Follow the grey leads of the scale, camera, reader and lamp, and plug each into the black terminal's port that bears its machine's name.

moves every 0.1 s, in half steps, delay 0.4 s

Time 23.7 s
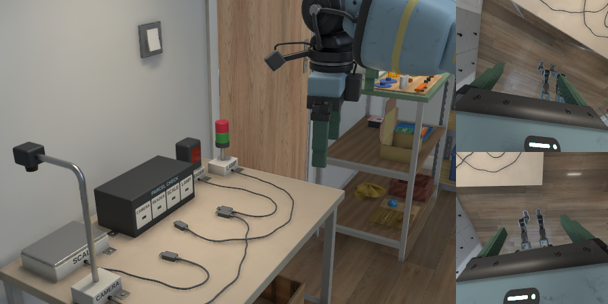C522 R584578540500600500535500594110e632542597 L538578434500600500535500594110e591539382

hold
B503500495
B512500482
B523499464
B532498449
B539497439
B542496435
B540496438
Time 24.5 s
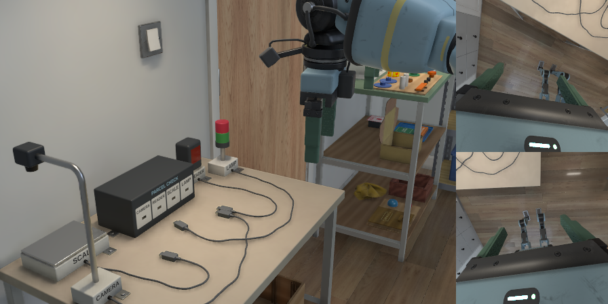C522 R584578544499600501538500593110e633542599 L534577439500600500538500592110e587539384

B535497445
B526498458
B516499474
hold
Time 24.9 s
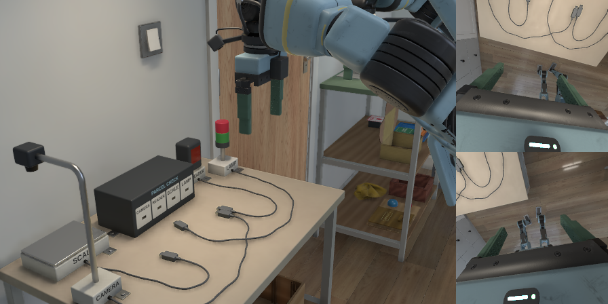C522 R580579568500600501554500584110e639542611 L512578474501600500555500584110e557539408

hold
hold
hold
hold
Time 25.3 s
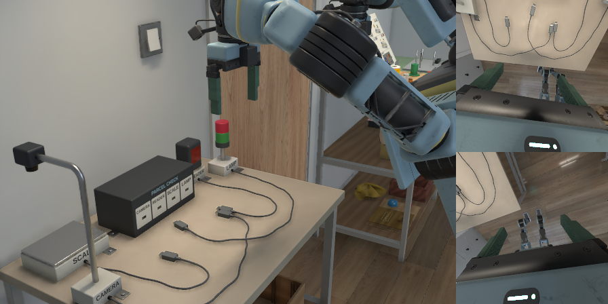C522 R581579583500600500563500577110e645542620 L503578497501600500564500577110e537539430

hold
hold
hold
L499508503500500500460
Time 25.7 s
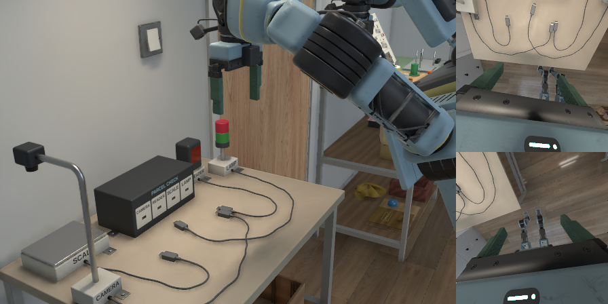C522 R581578582500600501563500578110e646542620 L504578496500600500563500577110e538539429

L500522507501498502460
L501542513501496502460
L501558521502496503460
L500574528503494505460
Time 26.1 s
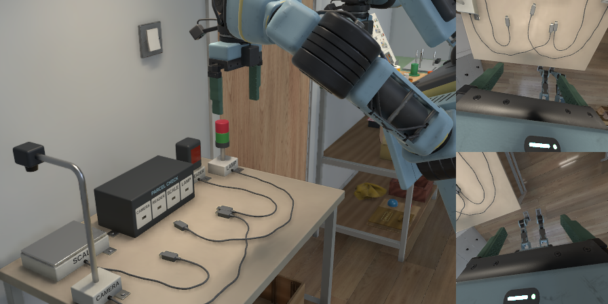C522 R581578582500600501563500578110e645542620 L504578496500600500563500577110e537539430

L501588532503492505473
L501592532505492504500
L502594534505492504500
L502592534505492504500
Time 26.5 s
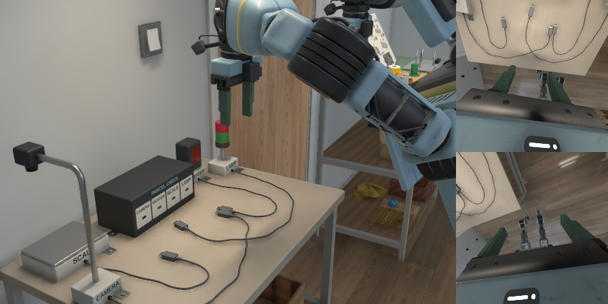C522 R581578582500600501563500578110e645542620 L503588500498600501561500579057e536541430

L502592534504492507500
L502594531504492507500
L503594533505492504500
L502592534505492504500
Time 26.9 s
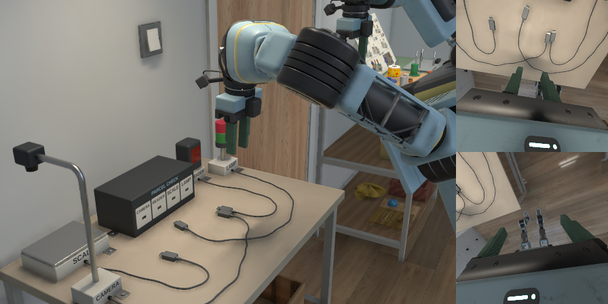C522 R581578582500600501563500578110e645542620 L504608507495600503556500583038e532544433

L501588532503494505500
L501582530502496503500e477526544
L502566522504498502500e478536529
L502546515503498501500e481534516
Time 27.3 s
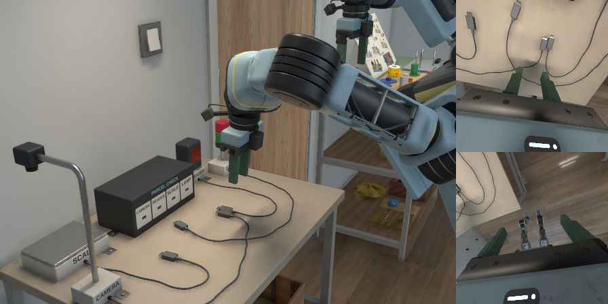C522 R581578582500600501563500578110e645542620 L504629514491599505550500586038e527548440

L501526509e488524507
L500512504e495510503
Le497506499
hold
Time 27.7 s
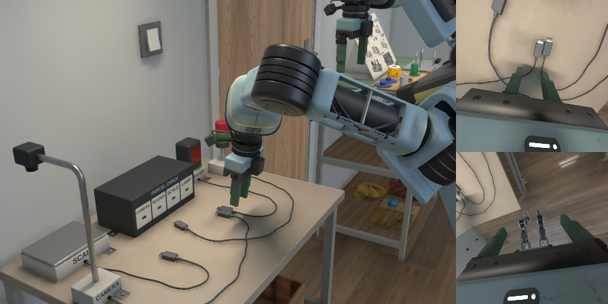C522 R581579582500600501563500578110e645542620 L504645520488599507548500588038e522553449

hold
L497506502500500500475
L493512504
L492522507500502500500
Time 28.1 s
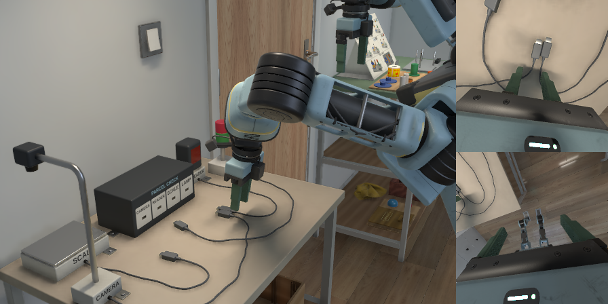C522 R581578582500600501563500578110e645542620 L504647521488599507547500588038e521557451

L489530509e489524513
L491528508500502500500e489528509
L495522503e491526501
L498516501e494518501
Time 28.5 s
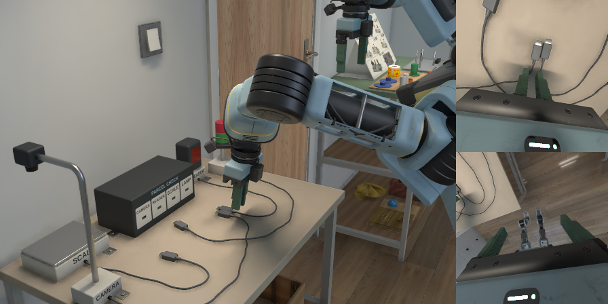C522 R581578582500600501563500578110e645542620 L503649521488599507547500588013e520557451

L498514501
L498512501
L498512501
hold
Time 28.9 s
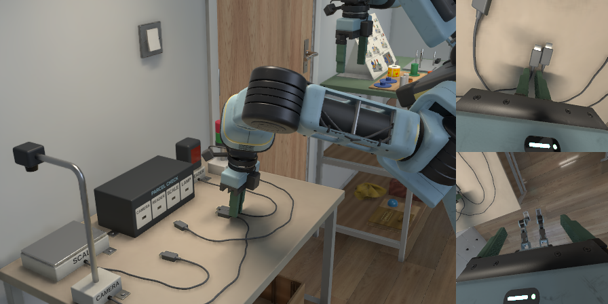C522 R581579582500600501563500578110e645542620 L502655523488599507548500587013e518562453

hold
L500500500500500500487
hold
hold
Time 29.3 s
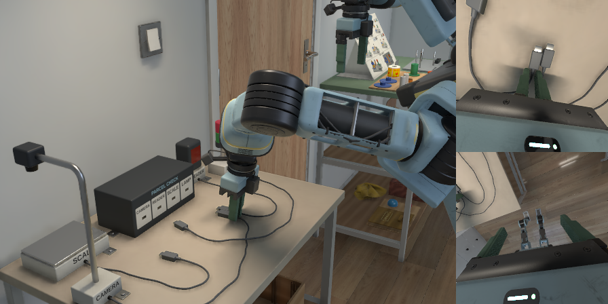C522 R581578582500600501563500578110e645542620 L501657523488599507548500587013e518564454

hold
hold
L497498495
L492498491
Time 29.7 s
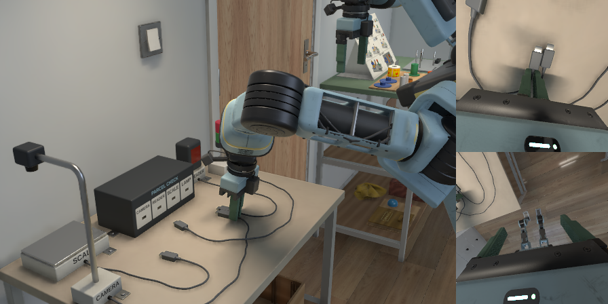C522 R581578582500600501563500578110e645542620 L501657523488599507548500587006e518564454

L484496481500504500500
L478496471500508500500
L471498464500516500500
L470500462498524501500
L471502464498526501500
L476502468500522500500
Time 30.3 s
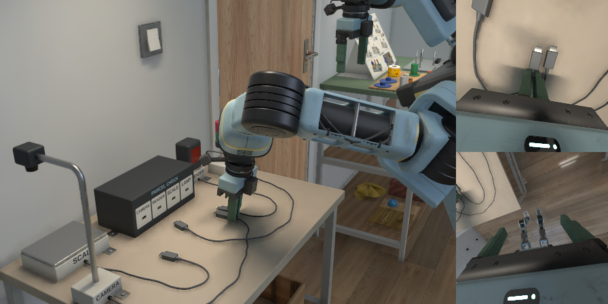C522 R581578582500600500563500578110e645542620 L500657521488599507550500587006e518564452

L482502478500512500500
L489502486
hold
L499500498
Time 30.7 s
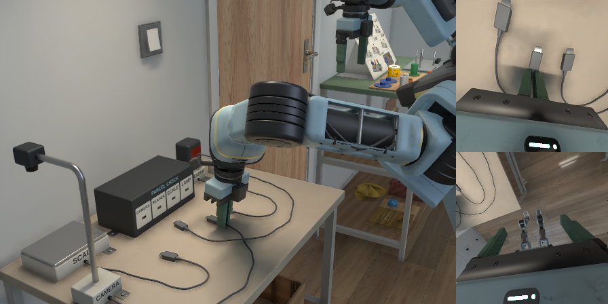C522 R581578582500600500563500578110e645542620 L494657513489599509562500578006e518566444

hold
hold
L500500500500500500518
hold
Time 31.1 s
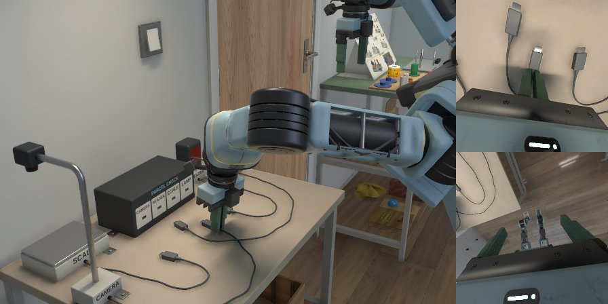C522 R581578582500600500563500578110e645542620 L491657509490599509567500575006e519568440

hold
hold
L500494500500500500514
L500484500
L492470502505502504500
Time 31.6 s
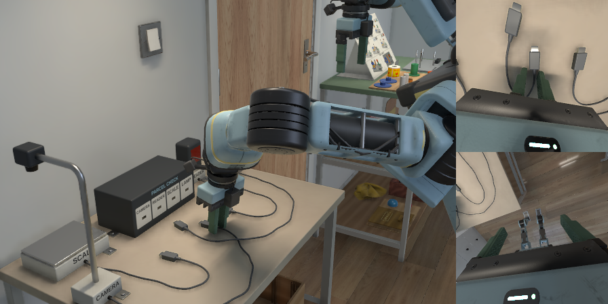C522 R581578582500600501563500578110e645542620 L491657509490599509567500575024e519567440

L480456505511504510500
L460458507517504518500
L442476509520506523500
L432494510523508523500
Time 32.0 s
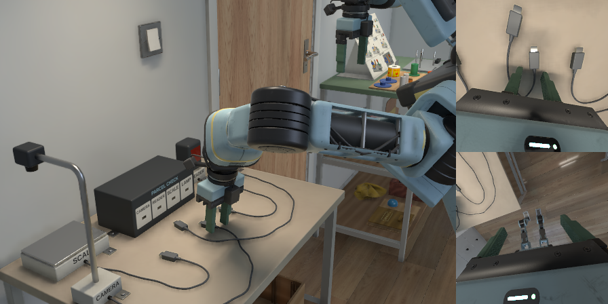C522 R581578582500600501563500578110e645542620 L491655509489599509567500574038e519567440

L428498512524508525500
L442500511520506523500
L457498507513504513500
L474500504506502506500
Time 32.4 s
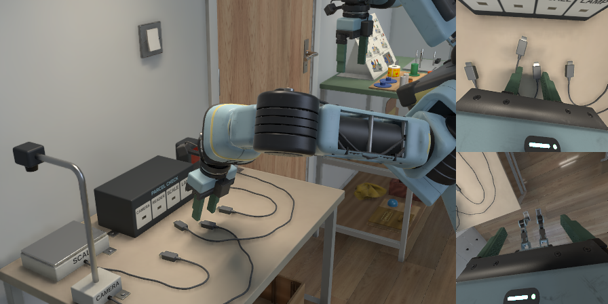C522 R581578582500600501563500578110e645542620 L481648511477594523570500572038e521566434

hold
hold
hold
hold
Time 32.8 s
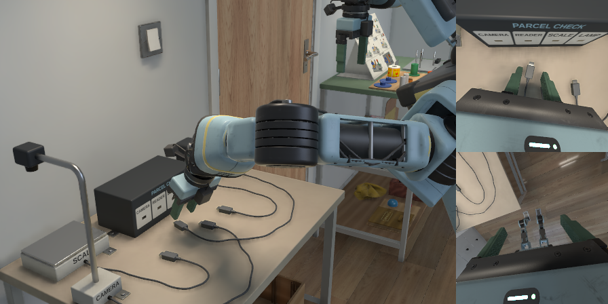C522 R581578582500600501563500578110e645542620 L470648513466587536573500569038e521570431

hold
L500508500
L501518502500502500500
L501532502500504500500
L501540502500504500500
L500532500e494518506
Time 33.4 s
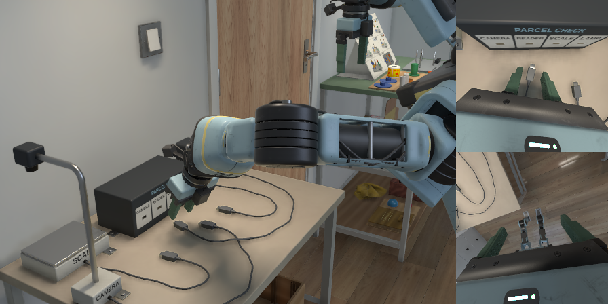C522 R581578582500600501563500578110e645542620 L469648513466587536573500569038e521570431

L500518500
L500508500
L500502500
hold
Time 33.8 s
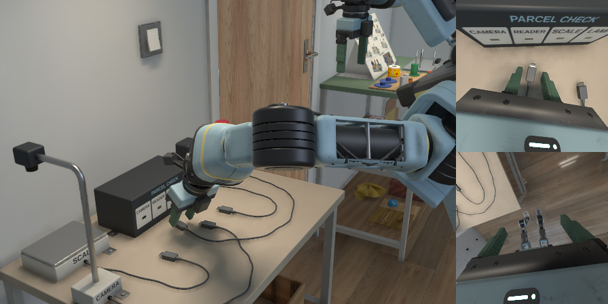C522 R581578582500600501563500578110e645542620 L469654514466587537574500567038e520572433

L500500500500502500462
hold
hold
hold
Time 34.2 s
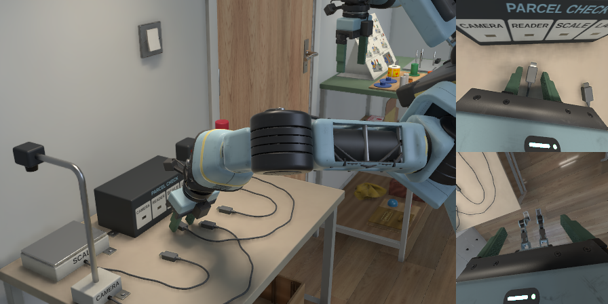C522 R581578582500600501563500578110e645542620 L469657514466587537574500567038e519574433

L500498500
L500490500
L501476502502498499500
L504456507500492500500
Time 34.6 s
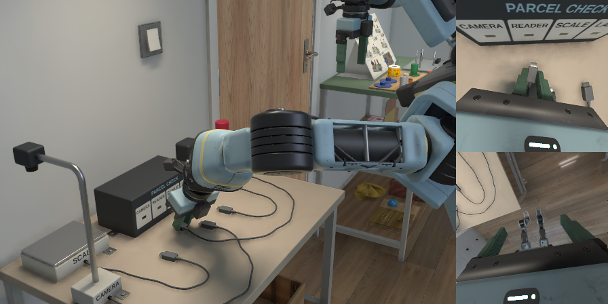C522 R581578582500600501563500578110e645542620 L469657514467587537575500566018e519574433

L510442520500486500500
L520446549500480500500
L532466574500474500500
L537484590500472500500
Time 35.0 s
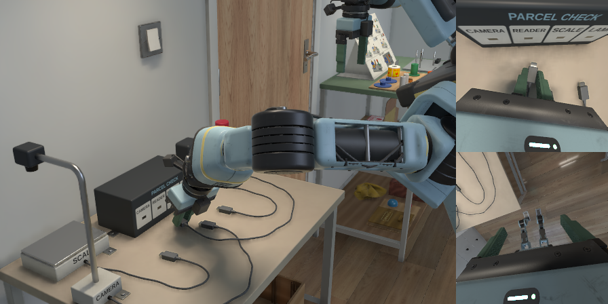C522 R581578582500600501563500578110e645542620 L469653514467587537574499567018e520573432

L536500588500474500500
L525516569500484500500e490500578
L514524550502492499500e490520550
L505522527e490528527
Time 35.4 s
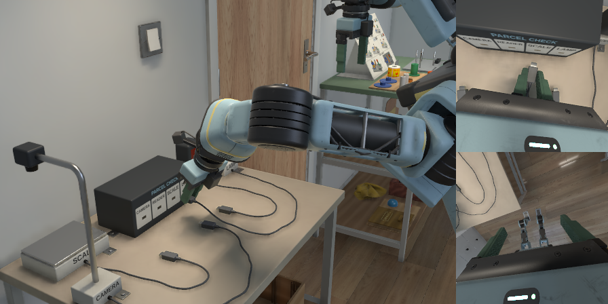C522 R581578582500600501563500578110e645542620 L474643526460586531562500579018e519566440

L500516512e493522509
L497508502e497512502
Le499504498
hold
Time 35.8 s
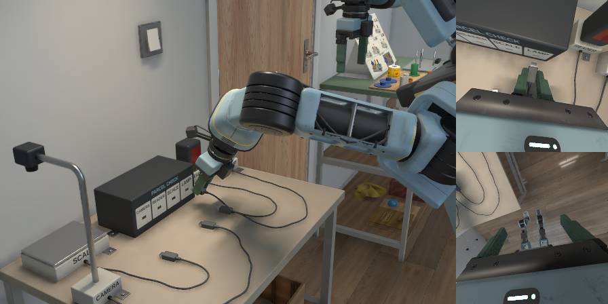C522 R581579582500600501563500578110e645542620 L479647539458587526553500585018e517565457

hold
L494500501
L486498504498502501500
L485498506
L488498507
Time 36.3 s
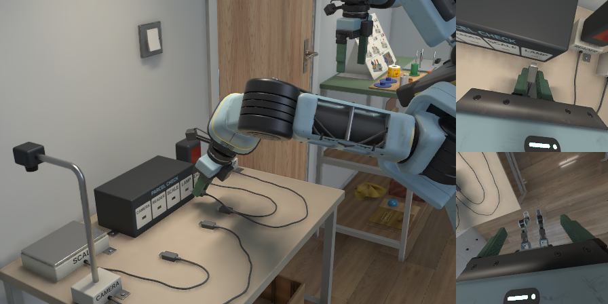C522 R581578582500600501563500578110e645542620 L478648540458586527553499585018e516568458

L491500508
L486500508
L483498510502500503500
L477500516503500505500
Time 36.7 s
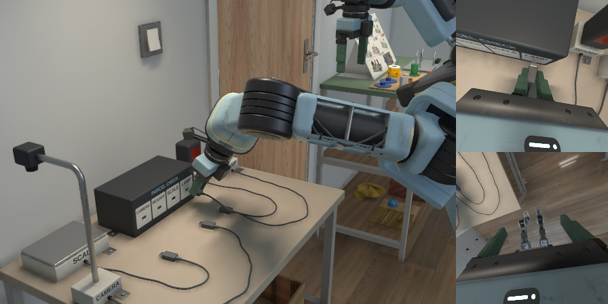C522 R581578582500600501563500578110e645542620 L476648541457587527553500585018e516568459

L474500518
L475500517503500505500
L474500515506500506500
L476498514
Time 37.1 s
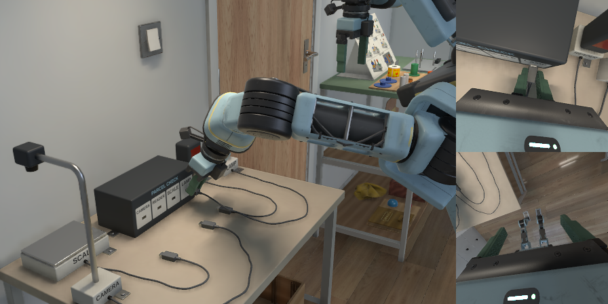C522 R581578582500600501563500578110e645542620 L474648542458587526553501585018e516569461

hold
hold
L490498506501500502500
L497498502500500500500
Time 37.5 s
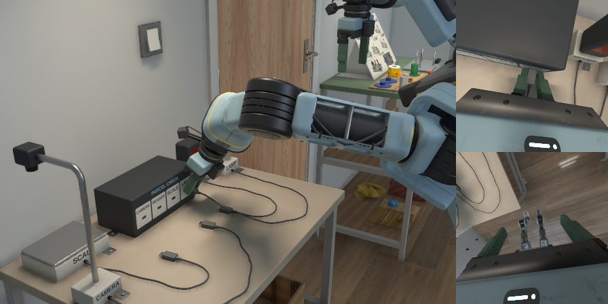C522 R582578582500600501563500578110e645542620 L472648543457586526553501585019e516569462

L501498502
L503498501500500500520
hold
hold
hold
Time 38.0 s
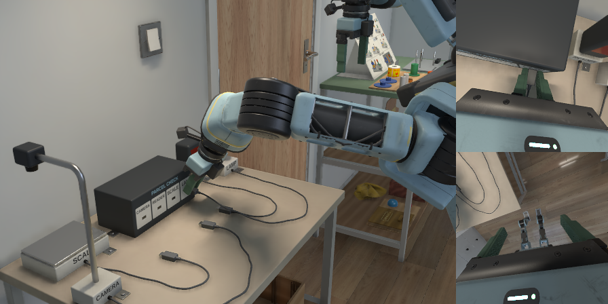C522 R581578582500600501563500578110e645542620 L472648543457587526553501585018e516569462

L499500498
L504494495
L511486491
L520474479
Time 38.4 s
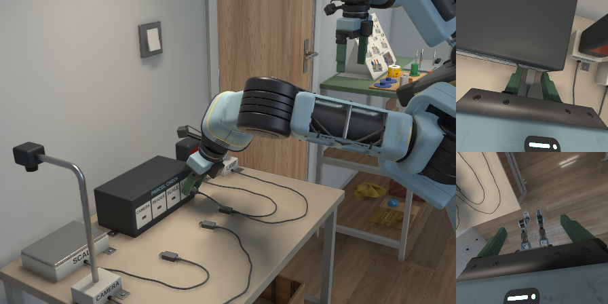C522 R581578582500600501563500578110e645542620 L473648543457587526553501585038e516569462

L528468465500498500500
L530478440500492500500
L529490420500488500500e510498422
L527498409500484500500e512508414
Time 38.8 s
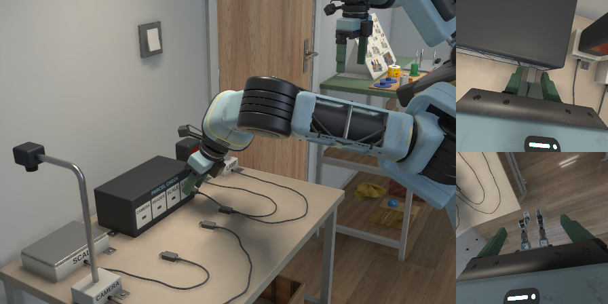C522 R581578582500600500563500578110e645542620 L474646542457587526553501585038e516568460

L526506410500484500500
L521520429499488498500
L514534452499492498500
L507534477
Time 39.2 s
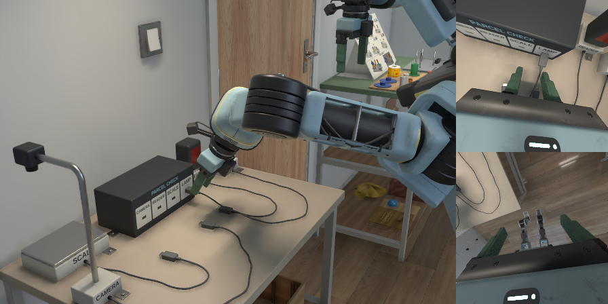C522 R581579582500600500563500578110e645542620 L480641530456586524549500587038e518565447

L504526491500498500500
L502512499
hold
hold
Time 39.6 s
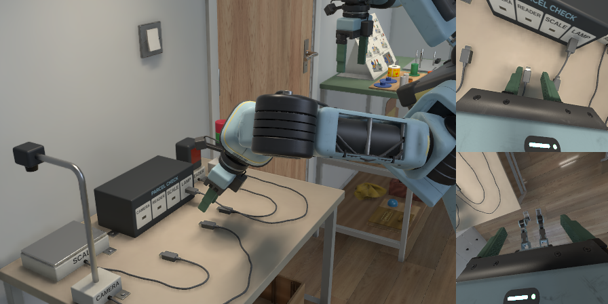C522 R581578582500600500563500578110e645542620 L485645515454586520541500591038e521568434

L500508500
L500516500
L500528500
L500534500
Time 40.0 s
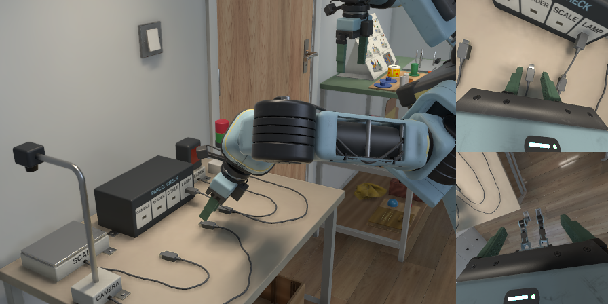C522 R581578582500600501563500578110e645542620 L485649514454586520540500592038e520570434

L500528500
L500518500
hold
hold
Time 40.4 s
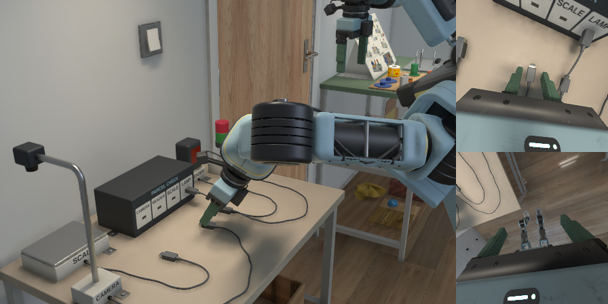C522 R581578582500600501563500578110e645542620 L485653514454586520540500592038e520571435

hold
L500500500500500500462
hold
hold
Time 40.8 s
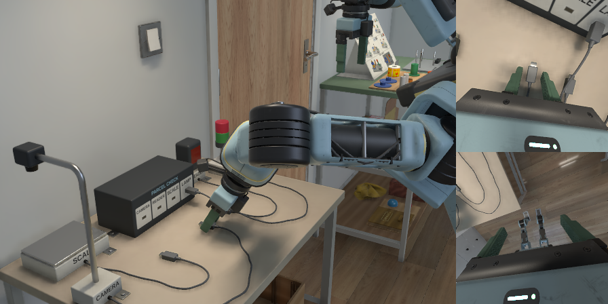C522 R581578582500600501563500578110e645542620 L485657514454586520540500592038e519572436

hold
hold
hold
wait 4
L500494500
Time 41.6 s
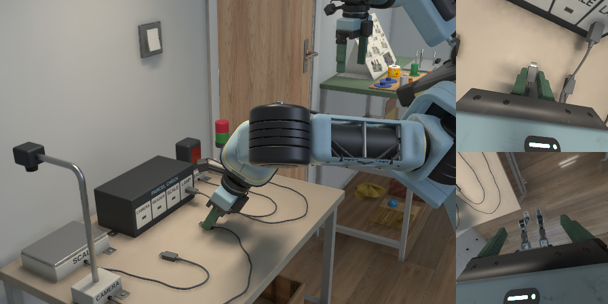C522 R581578582500600501563500578110e645542620 L485657514454586520540500592019e519572436

L500482500
L493464497500502500500
L484444493500506500500
L462440483500510500500
L435456469500512500500e516500460
L414478461500514500500e509516469
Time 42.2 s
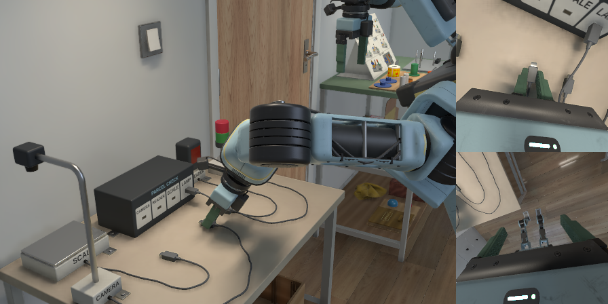C522 R581578582500600501563500578110e645542620 L485655514454586520540500592018e519572435

L404494460500514500500
L413508471500512500500
L431522485498508501500
L453522500
